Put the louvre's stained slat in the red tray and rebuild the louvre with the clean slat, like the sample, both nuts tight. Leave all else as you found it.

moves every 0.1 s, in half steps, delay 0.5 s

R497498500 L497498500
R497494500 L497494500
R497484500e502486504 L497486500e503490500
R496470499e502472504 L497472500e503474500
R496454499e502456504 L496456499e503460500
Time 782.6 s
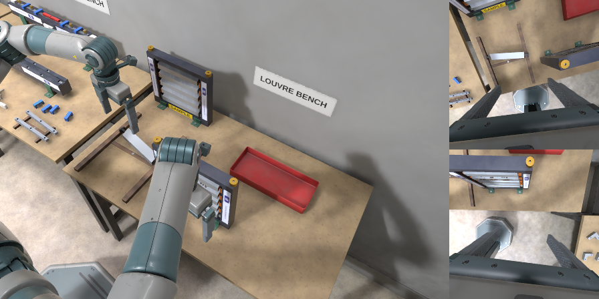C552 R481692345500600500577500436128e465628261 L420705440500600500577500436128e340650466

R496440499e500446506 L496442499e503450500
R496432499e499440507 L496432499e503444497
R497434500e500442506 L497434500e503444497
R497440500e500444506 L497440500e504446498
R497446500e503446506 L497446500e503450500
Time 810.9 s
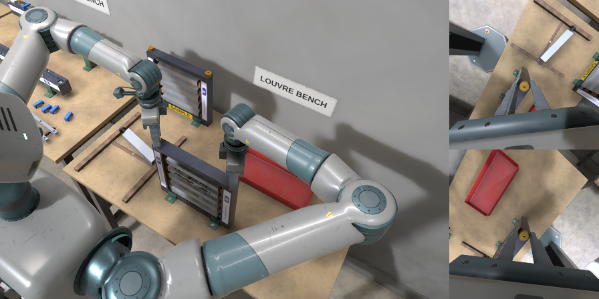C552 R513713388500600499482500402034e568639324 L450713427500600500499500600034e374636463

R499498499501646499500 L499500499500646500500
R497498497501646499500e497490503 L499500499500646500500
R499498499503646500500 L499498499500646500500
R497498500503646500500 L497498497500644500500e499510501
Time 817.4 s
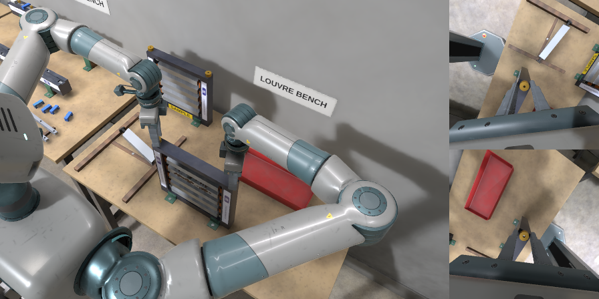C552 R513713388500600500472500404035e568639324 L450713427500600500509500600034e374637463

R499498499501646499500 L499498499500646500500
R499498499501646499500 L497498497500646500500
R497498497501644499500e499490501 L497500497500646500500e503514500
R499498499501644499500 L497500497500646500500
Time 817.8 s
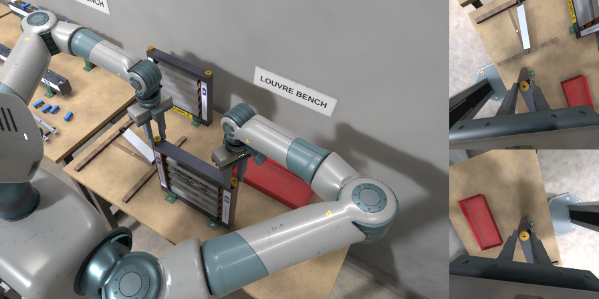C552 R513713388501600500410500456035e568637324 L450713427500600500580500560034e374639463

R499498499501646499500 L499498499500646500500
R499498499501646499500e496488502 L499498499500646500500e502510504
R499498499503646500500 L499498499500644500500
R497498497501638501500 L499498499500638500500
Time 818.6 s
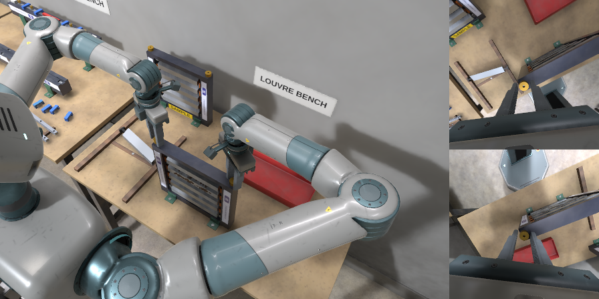C552 R513713388501600500465500594035e567633324 L450713427500600500552500414034e374644464

hold
hold
R499498499500458500466 L499498499500458500466
R499498499500414500500 L499498499500414500500e501488499
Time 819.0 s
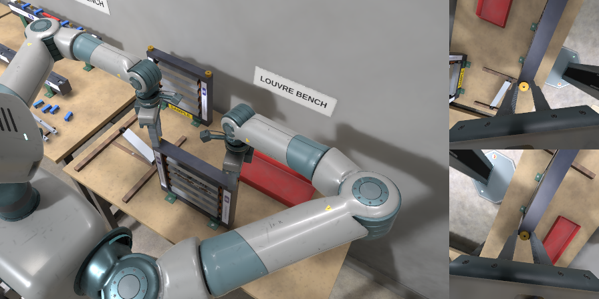C552 R513713388500600500527500596035e567631324 L450713427500600500493500400034e374645464

R499498499500378500500 L497498497500378500500
R499498499500362500500e503516503 L497498497500364500500
R499498499499356501500 L497498497500358500500
R499498499499356501500e501510501 L497498497500354500500
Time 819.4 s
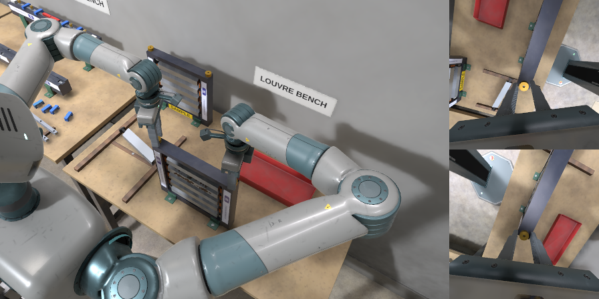C552 R513713388500600500524500597032e566631324 L450713427500600500495500400024e374645464

R499498499499356501500 L497498497500354500500
R499498499499354501500 L497498497500354500500e501490499
R499498499497354500500 L497498497500354500500
R499498499497354500500e503510503 L497498497500354500500
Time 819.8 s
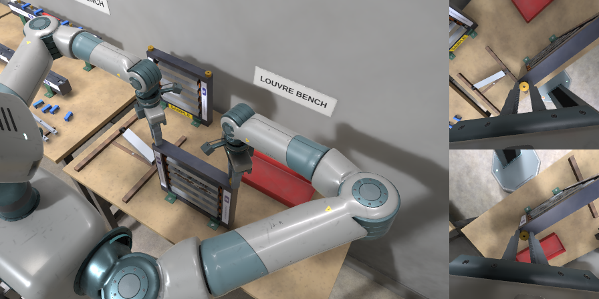C552 R513713388501600500453500588025e567634324 L450713427500600500563500422024e373643464

R499498499497354500500 L497498497500354500500
R499498499499354499500 L497498497500354500500e501488499
R499498499499354499500 L497498497500354500500
R499498499499354499500e500510506 L497498497500354500500
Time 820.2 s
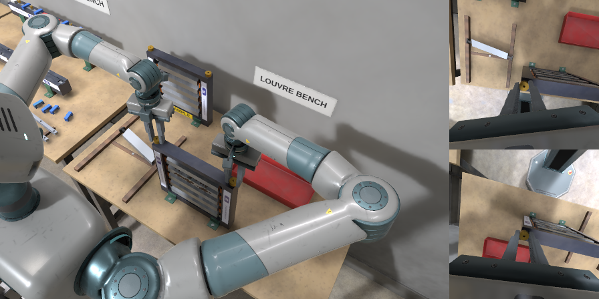C552 R513713388500600501403500525025e567635324 L450713427500600500600500494024e373641464

R499498499499354499500 L497498497500354500500
R499498499499354499500 L497498497500356500500e501488499
R499498499499356499500 L497498497500356500500
R499498499499356499500e499508507 L497498497500354500500e499484499
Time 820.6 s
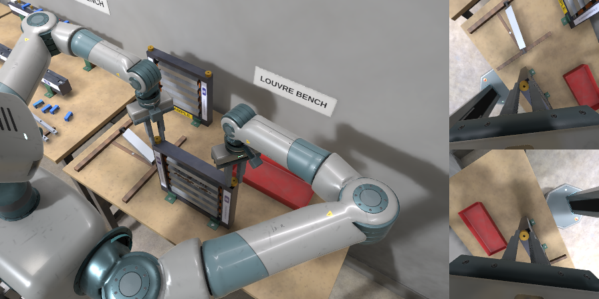C552 R513713388500600501417500445025e568637323 L450713427500600500571500570024e373639463

R499498499499354499500 L497498497499354499500
R499498499499354499500 L497498497499354499500
R499498499499354499500e499508507 L497498497500354500500e503484497
R499498499500354497500 L497498497500354500500
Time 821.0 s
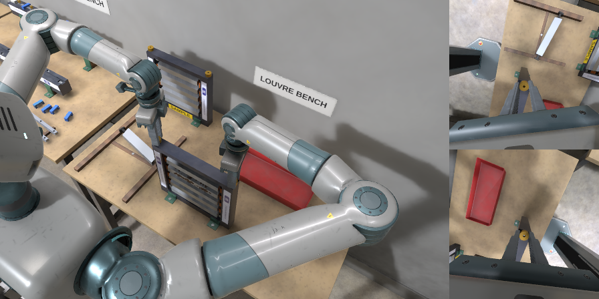C552 R513713388500600501475500403025e568639323 L450713427500600500506500600024e374638463

R499498499500354497500 L497498497500354500500
R499498499500354497500e499506507 L497498497500354500500e500484497
R499498499500354497500 L497498497500354500500
R499498499500362497500 L497498497500362500500
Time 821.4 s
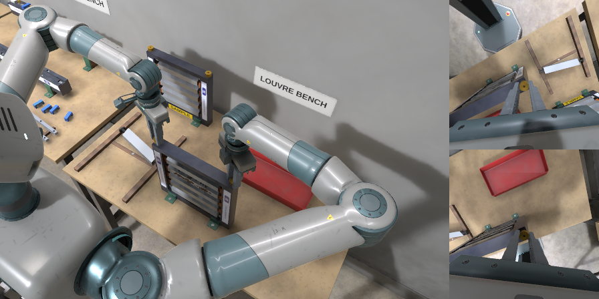C552 R513713388499600500555501416025e568641324 L450713427500600500430500572024e374635463

R499498499500400497500 L497498497500402500500
L497498497500446500500
hold
R499498499501494499500
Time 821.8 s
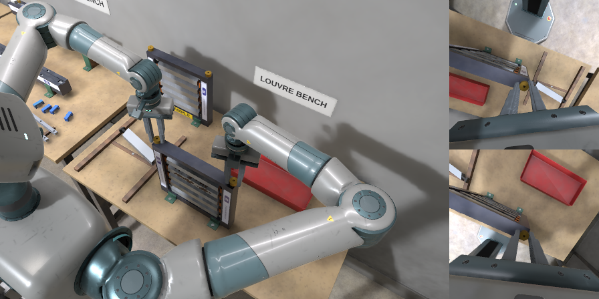C552 R513713388500600500599500484025e568642324 L450713427500600500400500496024e374632462

hold
hold
hold
R499498499501542499510e499492504 L497498497500544500510e500500500
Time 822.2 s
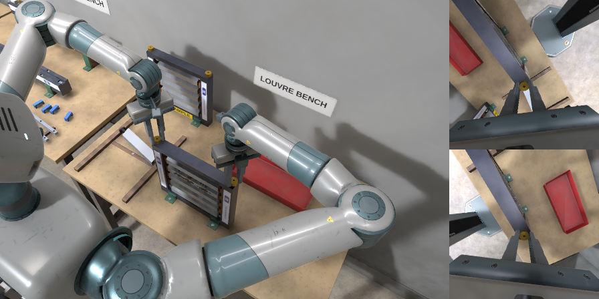C552 R513713388500600500593500536025e569643324 L450713427500600500416500446024e374630462

R499498499501586499500 L497498497500586500500
R499498499501622499500 L499498499500622500500
R499498499501638499500e499490501 L499500499500636500500
R499500499500644500500 L500500500500642500500
